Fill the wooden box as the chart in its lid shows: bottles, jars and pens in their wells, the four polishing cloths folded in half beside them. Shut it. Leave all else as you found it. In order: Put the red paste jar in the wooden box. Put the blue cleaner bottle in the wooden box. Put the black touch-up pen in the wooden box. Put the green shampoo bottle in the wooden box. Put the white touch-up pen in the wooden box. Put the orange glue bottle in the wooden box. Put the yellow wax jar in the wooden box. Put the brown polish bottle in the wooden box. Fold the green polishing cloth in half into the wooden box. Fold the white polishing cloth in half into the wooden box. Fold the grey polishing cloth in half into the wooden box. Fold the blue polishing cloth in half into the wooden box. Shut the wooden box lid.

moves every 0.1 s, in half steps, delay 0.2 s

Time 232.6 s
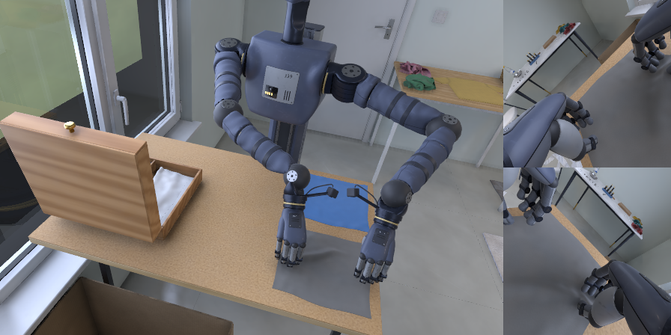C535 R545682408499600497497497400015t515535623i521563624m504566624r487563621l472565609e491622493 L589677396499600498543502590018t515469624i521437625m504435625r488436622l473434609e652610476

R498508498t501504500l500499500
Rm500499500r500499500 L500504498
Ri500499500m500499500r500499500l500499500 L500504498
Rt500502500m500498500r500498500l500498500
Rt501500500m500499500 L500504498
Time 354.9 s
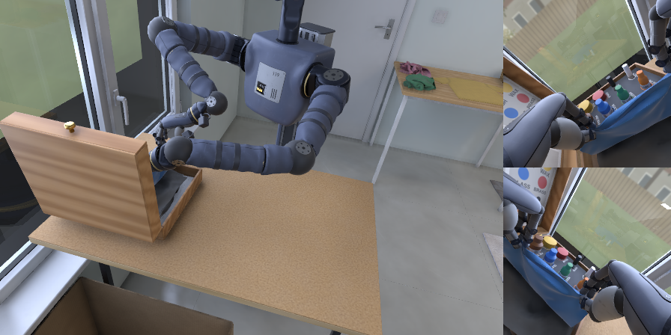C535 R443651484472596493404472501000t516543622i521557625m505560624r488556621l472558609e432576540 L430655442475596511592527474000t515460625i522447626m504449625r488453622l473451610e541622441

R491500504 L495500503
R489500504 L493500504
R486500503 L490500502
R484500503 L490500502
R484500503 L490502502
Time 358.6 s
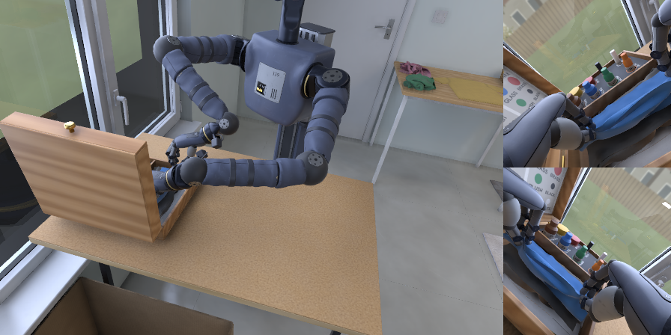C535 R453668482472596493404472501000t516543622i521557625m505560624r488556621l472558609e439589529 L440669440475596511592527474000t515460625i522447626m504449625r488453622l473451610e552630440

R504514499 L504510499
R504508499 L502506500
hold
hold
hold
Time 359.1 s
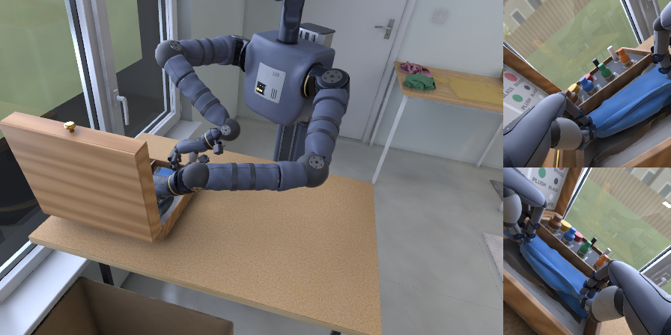C535 R454672481472596493404472501000t516543622i521557625m505560624r488556621l472558609e440591528 L441672439475596511593527474000t515460625i522447626m504449625r488453622l473451610e552631441

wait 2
Rt500505498i500495498m500501500r500501500l500501500 L502500500t501484494i499509496m501503498r500498500l499498500
Rt500496501i500501500m500503501r500505500l500505500 Lt500496497i499500498m500495499r500493500l498491501
R502500500t499487502i500508500m500507501r500508500l500508500e498508500 L506500499t500509499i499490500m500490500r500483500l498484501
R504498499t499484502i500510501r500511500l500508500e496516501 L508498500t500514499i499487500m500486500l500481500
R506498501i500509501m500504501l500508500 L508498498t500515500i500487499m500488500r500491500l501488499
R506498499l500505500 L508498498t500508500i500494499m500493500r500493500
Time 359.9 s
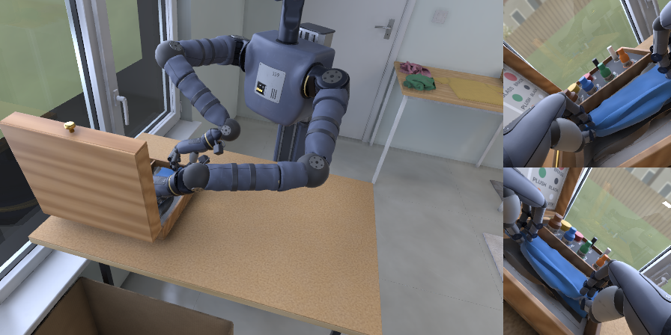C535 R455672481472596493404472501012t515536623i521561625m504564625r488562621l472564609e440592528 L442672439475596511593527474007t515463624i521441626m504442625r488441622l471439611e553631440

R504498499 L508500498t500502500l501499499
R504498499 L506500499r500497500
L504500499
L502498500
hold
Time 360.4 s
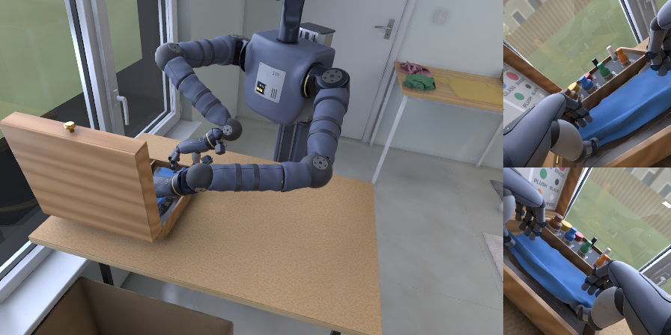C535 R456671481472596493404472501025t515527624i521567626m504567626r488568621l472570609e440593528 L444671439475596511592527474026t515474624i521432625m504433625r488432622l472431609e555631440

hold
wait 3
R502496500500500498500 L504496501500500498500
R506492499499500496500 L508494500499500496500
R508486498501500494500 L510488498499500494500
R508482498500500492500 L510482498498500492500
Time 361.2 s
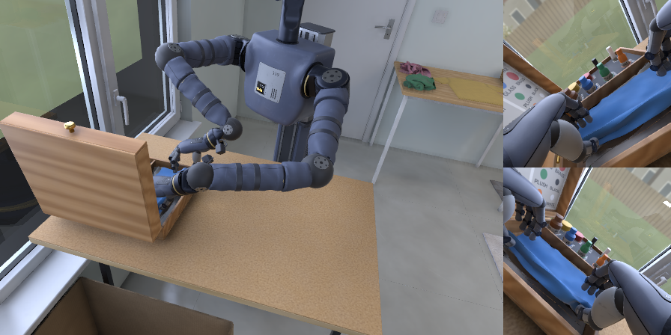C535 R456670481474596493404474501025t515527624i521567626m504567626r488568621l472570609e440592528 L445671439476597511593526474026t515474624i521432625m504433625r488432622l472431609e556630440

R506476501500494490500 L508478498496500491500
R502474502500490490500 L506476499496498491500
R500470502502488489500 L502472502498496490500
R500470502502488489500 L500470502498496488500
R500470502500488490500 L500470502498498488500
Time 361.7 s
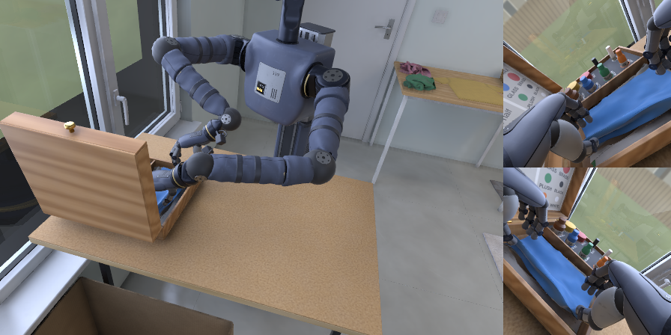C535 R458664481483598492402482495025t515527624i521567626m504567626r488568621l472570609e436588532 L447665438484598508595518474026t515474624i521432625m504433625r488432622l472431609e555625438

R500472502500488490500e484476524 L498472502498498490500
R500474502502490491500e484474524 L498476502498498492500
R498478500500490492500 L500478502496498493500
R500484500501492494500 L500484500497498495500
R500490500 L498490500
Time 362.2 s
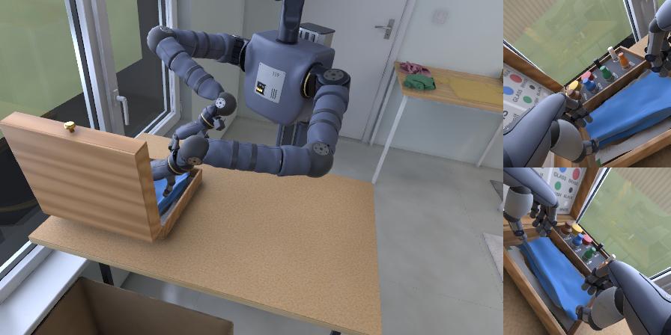C535 R458657481492599492402491484025t515527624i521567626m504567626r488568621l472570609e431582538 L447658438493600505597508476026t515474624i521432625m504433625r488432622l472431609e552619437

L500496500
R500500500500500500500 L502498500
hold
hold
L496502503500500498500t500497500i500503500m500504500r500504500l500504500
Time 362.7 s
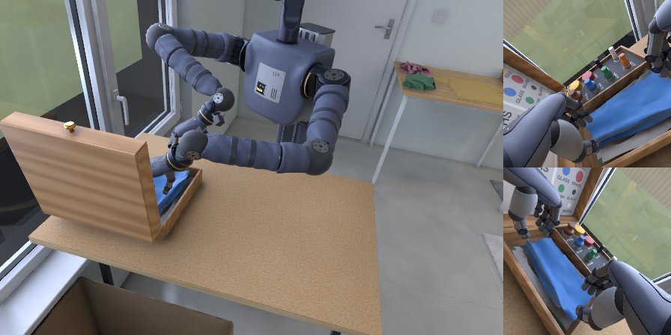C535 R459656481494599492402493482025t515527624i521567626m504567626r488568621l472570609e431581540 L447656438494600505597507477026t515474624i521432625m504433625r488432622l472431609e551618437

L493506504t500496500i500504500r500505500l500505500
L488510502500500498500t500496500i500504500m500505500r500505500l500505500
L486514503498500498500t500496500i500504500m500505500r500505500l500505500
L483516507497500496500i500504500m500505500r500505500l500505500
L481516506497500496500t499497500i500504500m500505500r500505500l500505500
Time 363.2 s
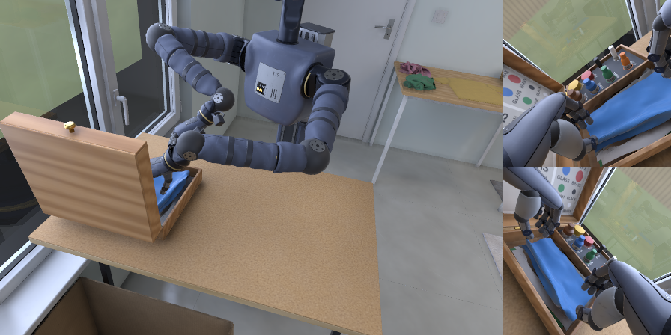C535 R458656481494599492402493483025t515527624i521567626m504567626r488568621l472570609e431581540 L445658439495600504597506477016t516469624i521437625m504438625r488438622l472437609e548618438

L481516506497500496500t499497500i500504500m500505500r500505500l500505500
L481516506t500496500i500504500m500505500r500505500l500505500
L481516508498500498500t500496500i500505500m500505500r500505500l500505500
L483518506495500497500t500496500i500505500m500505500r500505500e479496508
L483518506t500496500i500505500r500503500e479498508
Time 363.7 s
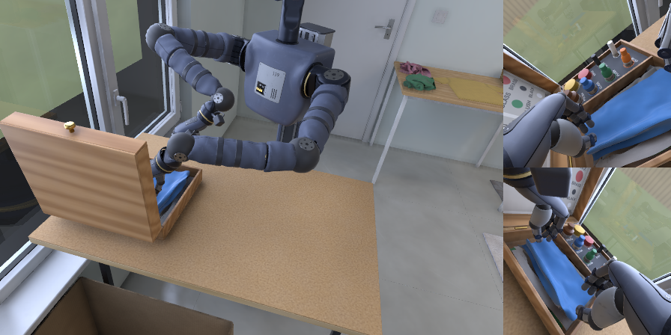C535 R458656481494599492402493483025t515527624i521567626m504567626r488568621l472570609e431581539 L440663441498600502597502477004t515464624i521444625m504446625r487446622l472445609e542619440

L482518504498500498500t500496500i500505500e479498508
L489522504t500496500i500503500e485506507
L496522501t500499500
L500526502t501494498i500504498m500502499
L500526500t501490496i499507497m500503498
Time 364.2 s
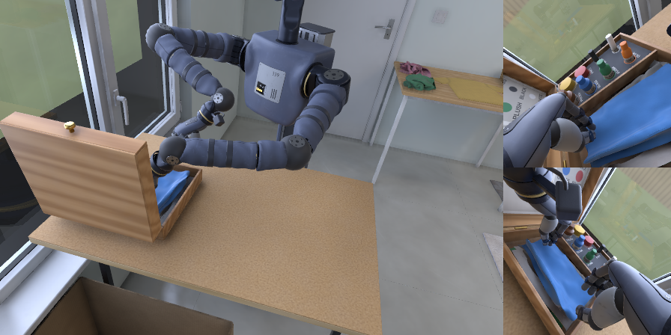C535 R458656481494599492402493483025t515527624i521567626m504567626r488568621l472570609e431582540 L437669442500600500597500476000t515460625i521448626m504450625r487449622l472447609e538620442

L504522499t501494498i500504498m500501499
L510518498t500497499i500503499
L516510497
L524506495
L527504494
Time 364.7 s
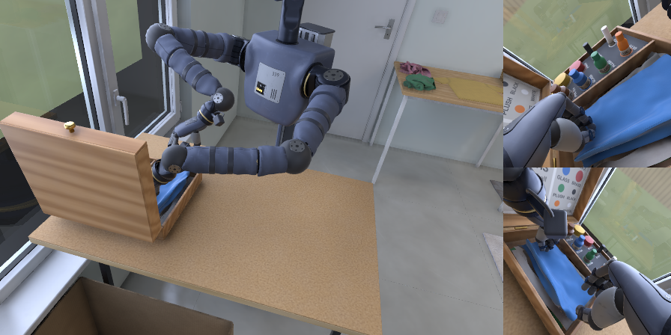C535 R458656481494599492402493482025t515527624i521567626m504567626r488568621l472570609e431582540 L438674441500600500597500476000t515458624i522449626m504450624r487449622l472447609e540623442

L525502495
L525502493t501493498i499506498m500503500r500504500l500505500
L525502495t501491497
L525502495i499506498
L524500495l501501500
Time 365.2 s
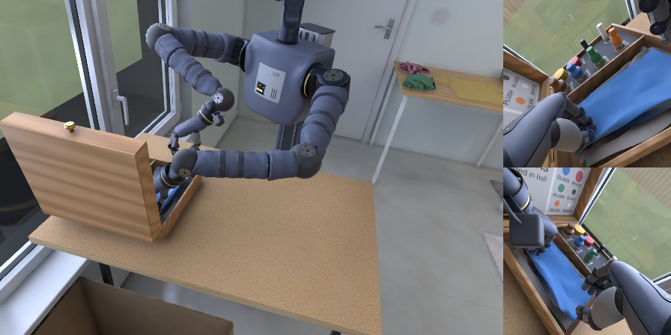C535 R458656481494599492402493483025t515527624i521567626m504567626r488568621l472570609e430582540 L446675440500600500597500476000t515458624i521449626m503452625r487452622l472451609e547624440

L517494494m501503499
L511488496
L504480499
L500476502
L500474500
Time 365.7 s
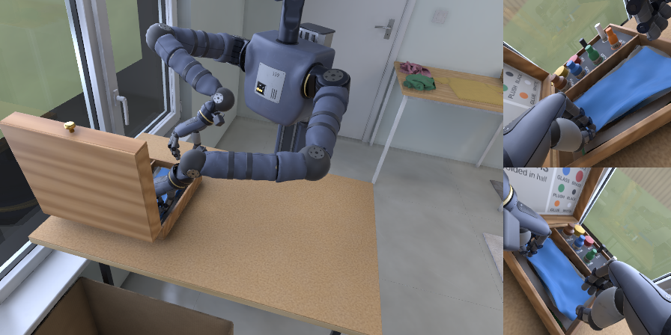C535 R458656481494599492402493483025t515527624i521567626m504567626r488568621l472570609e430582540 L450673438500600500597500476000t515458624i521449626m504452625r487453622l473451609e551623438

L500474500
L500476500
L498480500m500500498r500496500l500496500
L498484500t501495498i499504498m500499499
L498490500t501497500i500503499
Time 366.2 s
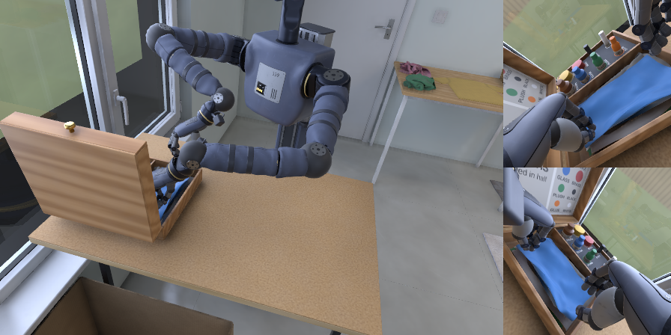C535 R458656481494599492402493483025t515527624i521567626m504567626r488568621l472570609e431582540 L449666438500600500597500476000t515458624i521449626m504451625r488451622l473449609e551621437

L500496502t501498499
Li500503499
hold
L500500500
Lt500497499
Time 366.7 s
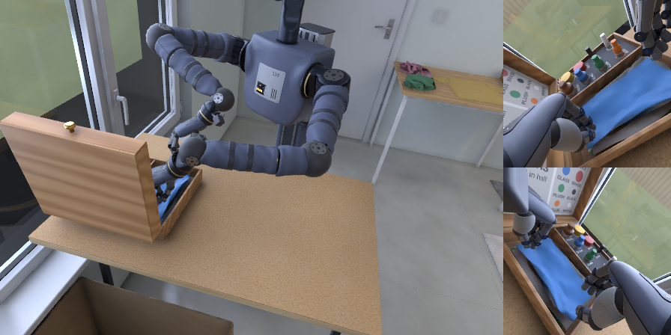C535 R458656481494599492402493482025t515527624i521567626m504567626r488568621l472570609e431582540 L449665439500600500597500476000t515459624i521449626m504450625r487449622l472447609e551620437

L498500500498500498500
L496502499495500497500e492488500
L492504500493498495500
L487506498491498496500
L484508499489500494500
L484510499487500495500
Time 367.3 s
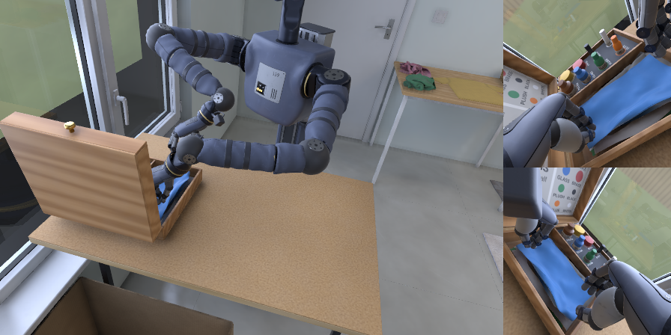C535 R458656481494599492402493483025t515527624i521567626m504567626r488568621l472570609e431582540 L448666438503600495597496477000t515459624i521449626m504450625r487449622l472447609e548618438

L484508501487500495500
L485508499487498495500
L484508499487498495500
L484508499489498494500
L485508499489500494500
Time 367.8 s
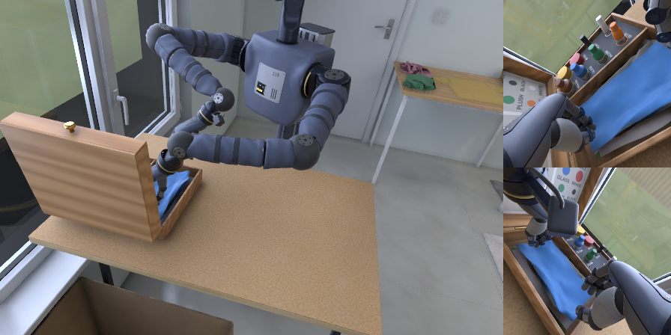C535 R458656481494599492402493483025t515527624i521567626m504567626r488568621l472570609e431582540 L443669437509598482597488479000t515459624i521449626m504450625r487449622l472447609e542616440

L487508498489500494500
L490512500
L496516501498500498500
L500518500
L500518500
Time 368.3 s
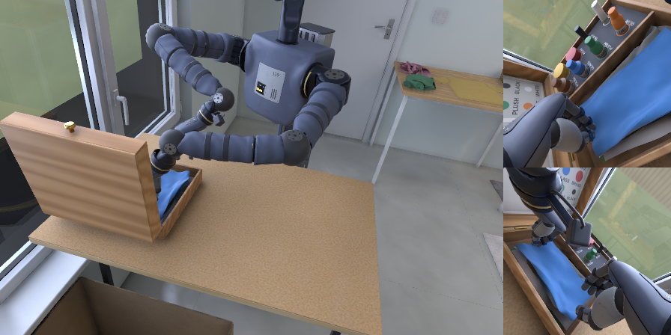C535 R458656481494599492402493483025t515527624i521567626m504567626r488568621l472570609e431582540 L441672437512596476596483480000t515459624i521449626m504450625r487449622l472447609e537616442

L498518500
L498518500
L496514501
L495510503
L491504504t501495499i500504499m500503500r500504500l500504500
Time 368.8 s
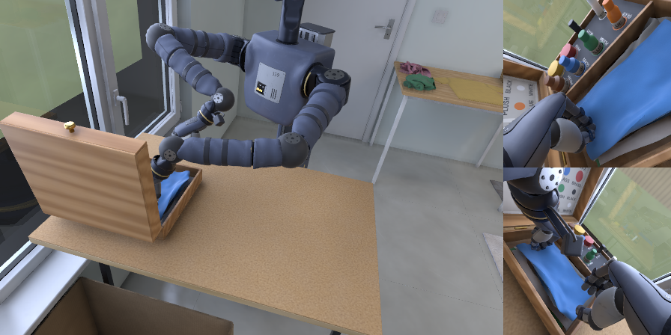C535 R458656481494599492402493483025t515527624i521567626m504567626r488568621l472570609e431582540 L440677437512596476596483480000t515459624i521449626m504450625r487449622l472447609e536619443

L489502504t501491497i499507498m500504499
L491500504
L495500503
hold
hold
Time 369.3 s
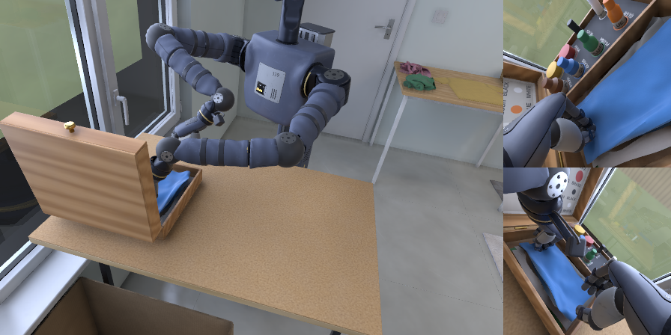C535 R458656481494599492402493483025t515527624i521567626m504567626r488568621l472570609e431582540 L438677438512596476596483480000t514458624i521450626m504452625r487453622l472451609e534619444

L500498500
hold
hold
L500500500
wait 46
L498500500
L496500501
L495500503
L493500504
L491498504
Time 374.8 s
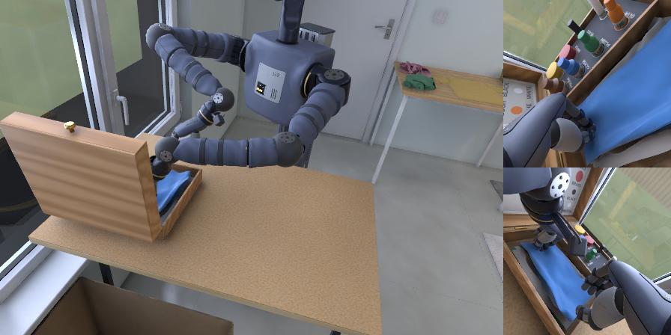C535 R458656481494599492402493483025t515527624i521567626m504567626r488568621l472570609e431582540 L437677438512596476596483480000t514458624i521450626m504452625r487453622l472451609e533619445

L493498504
L494500501
L496500501
hold
hold
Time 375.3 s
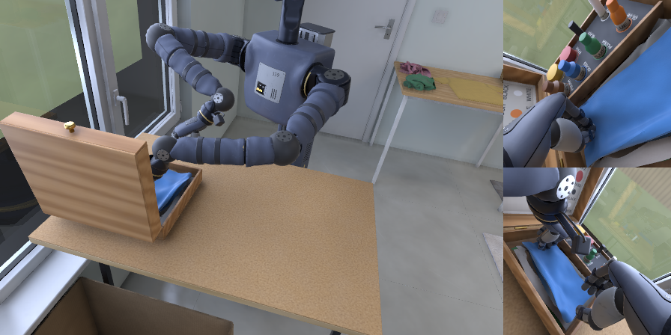C535 R458656481494599492402493483025t515527624i521567626m504567626r488568621l472570609e431582540 L435677439512596476596483480000t514458624i521450626m504452625r487453622l472451609e531619446

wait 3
L500494500
L500484500
L502474500
L506468501
L514464499505498505500e523482483
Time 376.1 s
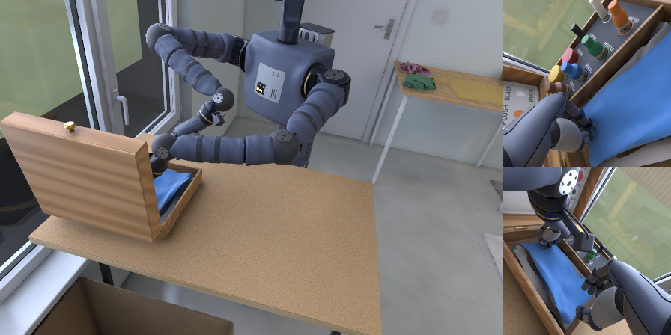C535 R458656481494599492402493483025t515527624i521567626m504567626r488568621l472570609e431582540 L435674439512596476597483480000t514458624i521450626m504452625r487453622l472451609e531618445

L524464497512496508500
L532464496514496507500
L532466498514498507500t501497500i500502499m500499500r500496500l500496500
L530466498514498509500
L530468498514496509500t501498499i500501499m500499500
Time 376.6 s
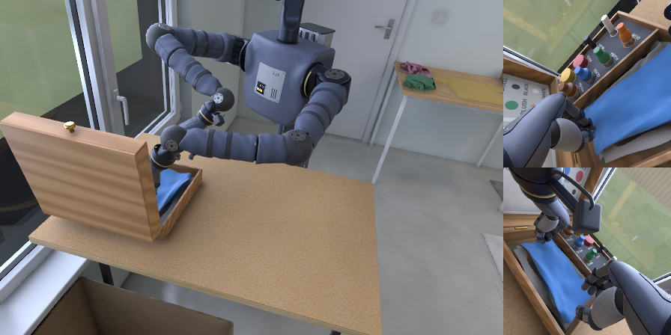C535 R459656481494599492402493482025t515527624i521567626m504567626r488568621l472570609e431581539 L441664438507599485598491481000t514459624i521450625m504452625r487452622l472450609e540615440

L528470498512496508500t501498499i500499500m500499500
L524474497509498506500
L516482499507500505500t501495499i500499500
L510488500507500503500
hold
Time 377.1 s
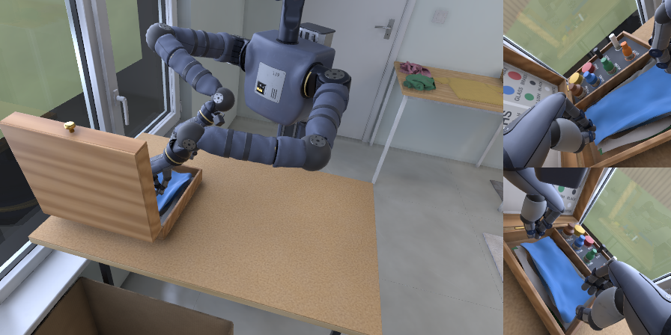C535 R459656481494599492402493482025t515527624i521567626m504567626r488568621l472570609e431581539 L448657438500600495599500483000t514460624i521451625m504450625r487449622l472447609e550615436

Lt501497499
L500500500
hold
hold
hold
hold
hold
Li501499500
hold
hold
Li500498500
hold
hold
hold
hold
hold
hold
hold
hold
Lt500497499
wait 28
R500498500 L500498500
R500490500e498492502 L500492500e500486498
R500480500e498480502 L500480500e500476498
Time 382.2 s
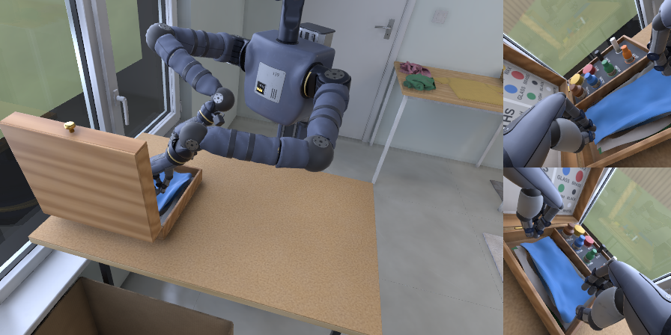C535 R458656481494599492402493482025t515527624i521567626m504567626r488568621l472570609e431581539 L448656438499600497599500483000t514460624i521451625m504450625r487449622l472447609e551615436

R500470502e500470500 L500470500e500468500
R500460502e498462500 L500460502e500462500
R500452500e498454502 L500452502e500456500
R500452500e500454502 L500450500e500456500
R500456500e500458502 L500454500e500458500
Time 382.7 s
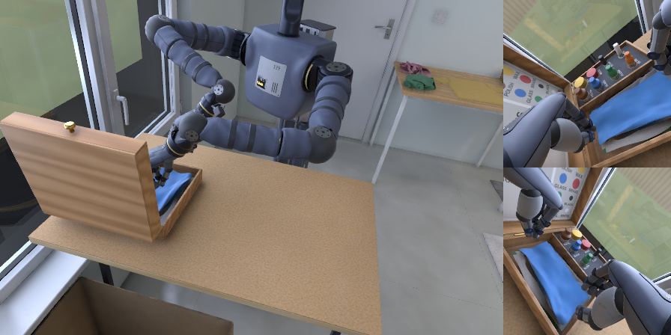C535 R458645481494599492402493482025t515527624i521567626m504567626r488568621l472570609e430573540 L448646438499600497599500483000t513460624i521451625m504450625r487449622l472447609e551606436

R500462500e498462500 L500462500e500462500
R500458500e498460500 L500460500e500460500
R500456500e500456500 L500458500e500458500
R500456500e500456500 L500456502e500458500
R500458500e500458500 L500456502e500458500
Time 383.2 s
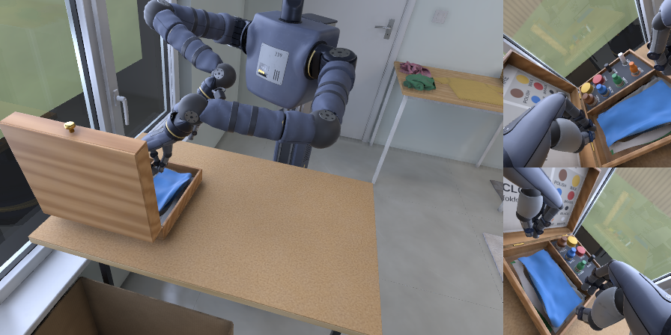C535 R458633481494599492402493483025t515527624i521567626m504567626r488568621l472570609e430561540 L448634438499600497599500483000t513460624i521451625m504450625r487449622l472447609e551594436

R500460500e500460500 L500460500e500458500
R500460500e500460500 L500462500e500460500
R500458500e500458500 L500460500e500460500
R500458502e500458500 L500458500e500458500
R500460502e500460500 L502460500e500458500
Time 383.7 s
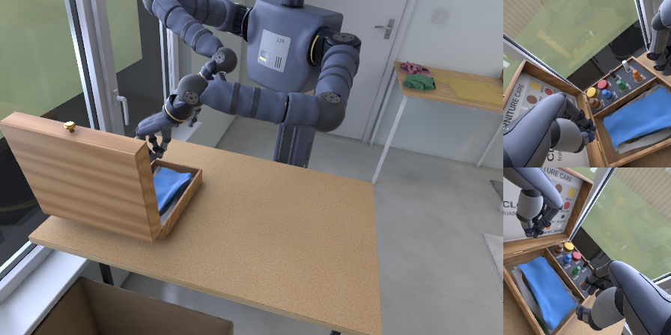C535 R458623481494599492402493483025t515527624i521567626m504567626r488568621l472570609e430550540 L448624438499600497599500483000t513460624i521451625m504450625r487449622l472447609e551583436

R500460500e500460500 L500460500e500460500
R500460500e500460500 L500460500e500460500
R500460500e500460500 L500458500e500460500
R500462500e500460500 L500460500e500460500
R500464500e500462500 L500464502e500462500
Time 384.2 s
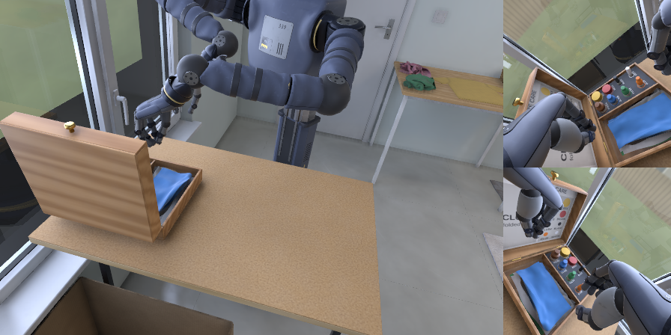C535 R458612481494599492402493482025t515527624i521567626m504567626r488568621l472570609e430539540 L448613438499600497599500483000t513460624i521451625m504450625r487449622l472447609e551572436

R500470500e500466498 L500470502e500466500
R500480500e500476498 L500480500e500474502
hold
hold
hold
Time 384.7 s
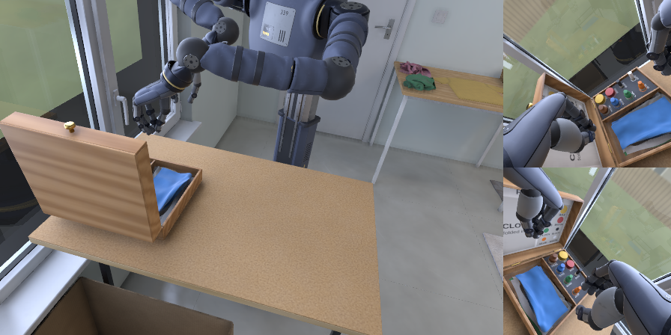C535 R458605481494599492402493482025t515527624i521567626m504567626r488568621l472570609e430531540 L448606438499600497599500483000t513460624i521451625m504450625r487449622l472447609e551564436

hold
hold
hold
hold
hold
hold
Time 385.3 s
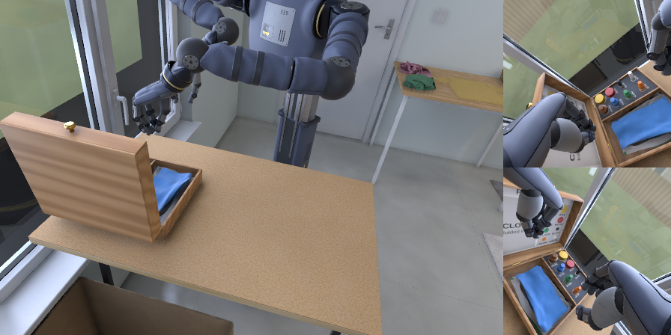C535 R458606481494599492402493482025t515527624i521567626m504567626r488568621l472570609e430531540 L448606438499600497599500483000t513460624i521451625m504450625r487449622l472447609e551564436

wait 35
R500500502
B500500501
R498500502 L502500500 B500500502
R496500503 L505500497500498500500 B500500504
R497500505500502500500 L507500494 B500500507
R497498505 L509498494500498500500 B500500509
R495498505500502500500 L509498496 B500500510
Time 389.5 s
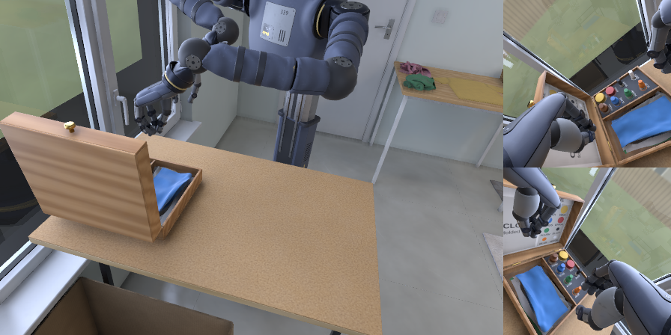C535 R459606481494599492402493482025t515527624i521567626m504567626r488568621l472570609e430531539 L451606437500600497599500485000t513460624i521451625m504450625r487449622l472447609e553564436

R491500508500502500500 L507500496 B500500511
R490500512500504500500 L505500497500498500500 B500500512
R487500515500504500500 L505500497 B500500514
R485500515500506500500 L507500494 B500500516
R485500515500506500500 L507500494500498500500 B500500517
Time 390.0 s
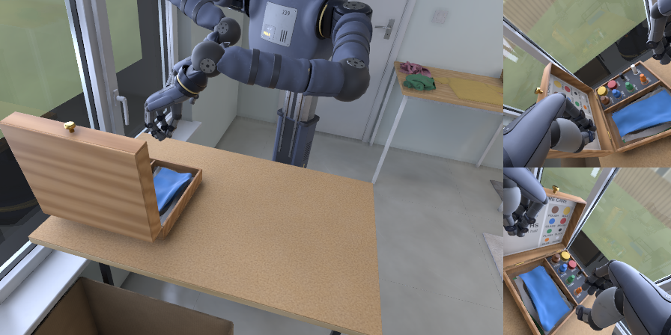C535 R460606480494599492402493480025t515527624i521567626m504567626r488568621l472570609e430531536 L458606432500600497600500491000t513460624i521451625m504450625r487449622l472447609e561564436

R485500517500506500500 L507500496 B500500518
R482500520500506500500 L506500499 B500500519
R478500521500506500500 L506500499 B500500520
R478500523500508500500e486490519 L504500499 B500500521
R476498523500508500500 L504500497500498500500 B500500522
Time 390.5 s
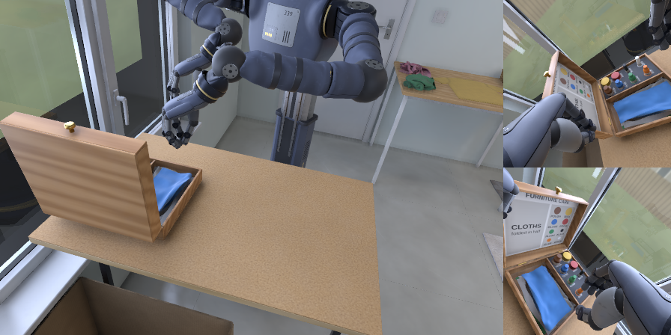C535 R461606479495599491402493479025t515527624i521567626m504567626r488568621l472570609e428532532 L471606424500600497600500500000t513460624i521451625m504450625r487449622l472447609e572564437

R476498523500508500500 L505500497 B500500523
R475500526502508500500 L506500499 B500500523
R473500526500510500500 L504500499 B500500524
R473500528500510500500 B500500524
R473500528500510500500 L502500500 B500500524
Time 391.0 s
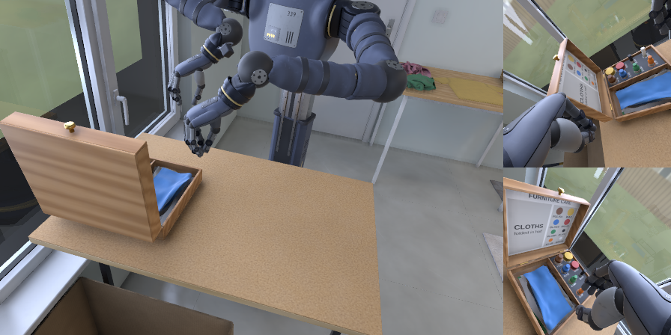C535 R462606478495599491403493479025t515527624i521567626m504567626r488568621l472570609e426531528 L483606418500600497600500508000t513460624i521451625m504450625r487449622l472447609e584564440

R471500528500510500500 B500500524
R471500528500510500500 B500500525
R471500528500510502500 B500500524
R471500528500508502500e484494524 B500500524
R471500528502508500500 B500500523
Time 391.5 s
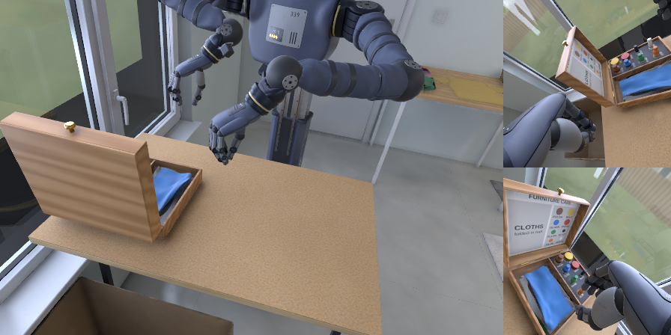C535 R462606478495599491403493479025t515527624i521567626m504567626r488568621l472570609e424531524 L498606413500600497598500518000t513460624i521451625m504450625r487449622l472447609e596564444

R473498528502510500500 L498498500 B500500523
R473500528500510500500 L496498501 B500500522
R473500526500510500500 B500500522
R473500526500510500500 L496500501 B500500520
R475500526500508500500 L496500501 B500500519
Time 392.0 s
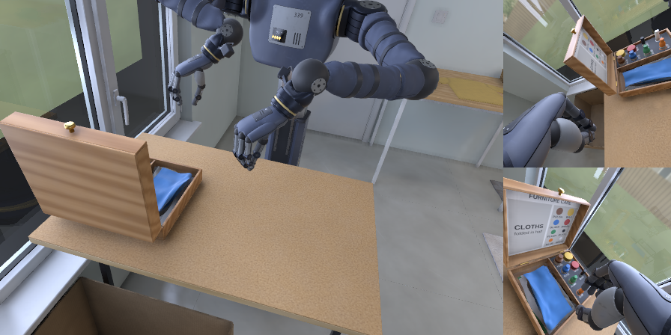C535 R462606478495599491402493479025t515527624i521567626m504567626r488568621l472570609e422531520 L510606410501600497597500526000t513460624i521451625m504450625r487449622l472447609e605565449

R477500525500508500500 L495500503 B500500518
R478500523500508500500 B500500518
R478500521500508500500e489496518 L494500501500502500500 B500500516
R480500520500506500500 L494500501 B500500514
R482500520500506500500 L492500502500502500500 B500500513
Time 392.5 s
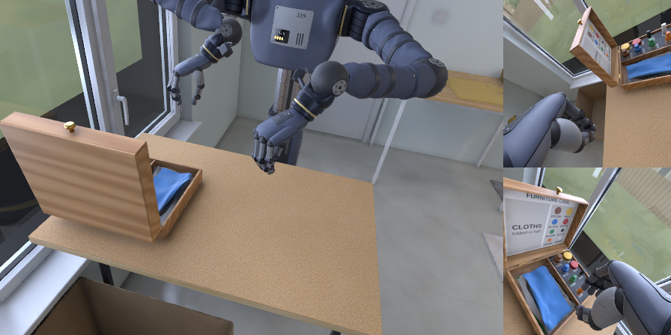C535 R461606479495599491402493480025t515527624i521567626m504567626r488568621l472570609e421531518 L520606408501600497595500532000t513460624i521451625m504450625r487449622l472447609e612565453

R481500518500506500500 L492500502 B500500512
R483498516500506502500 L492498502 B500500510
R486498513500504502500 L492498502500502500500 B500500508
R488500511502504500500 L492500502 B500500506
R490502510 L492500502 B500500505
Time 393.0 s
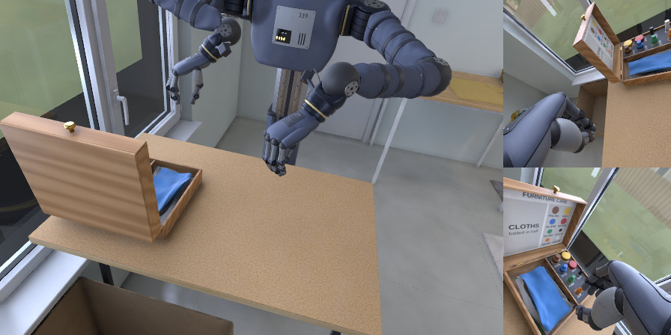C535 R460605480494599491402492481025t515527624i521567626m504567626r488568621l472570609e419532518 L524606407501600497594500534000t513460624i521451625m504450625r487449622l472447609e615565456

R491500508500502500500 L492500502500502500500
R495500507 L492500500
R495500505500502500500 L492500502
R497500505 L492500502
R498500502500502500500 L494500501500502500500
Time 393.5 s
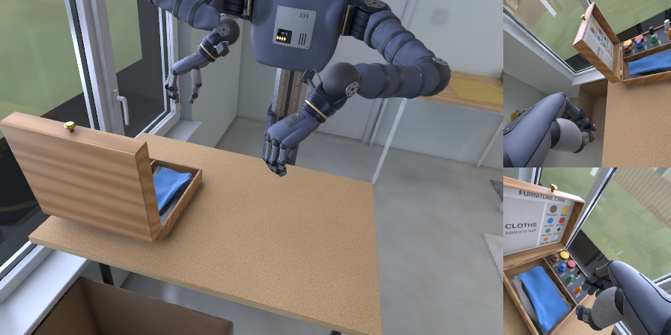C535 R459606481494600492402493482025t515527624i521567626m504567626r488568621l472570609e418532519 L524606407501600497594500534000t513460624i521451625m504450625r487449622l472447609e614565456

hold
R500500500
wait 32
Lt501497499
hold
hold
Li500499500
Lm500501500
hold
hold
hold
hold
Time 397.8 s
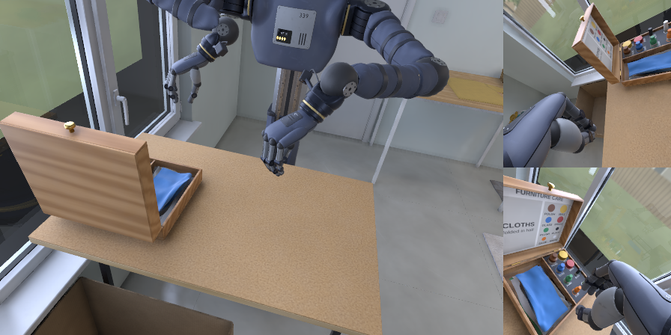C535 R458606481494600492402493483025t515527624i521567626m504567626r488568621l472570609e418532519 L523606408501600497594500533000t514460624i522451625m504451625r487449622l472447609e613565456

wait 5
Li501498500
hold
hold
Li500498500
hold
hold
hold
R492494491500502500500t500497501i500502500m500503500r500502500l500502500
R484488481500504498500t500490501i500510500m500510500r500510500l500510500
R473480469500506498500t500490500
R465472460500508498500
R458468451498510498500
R454466446497512496500
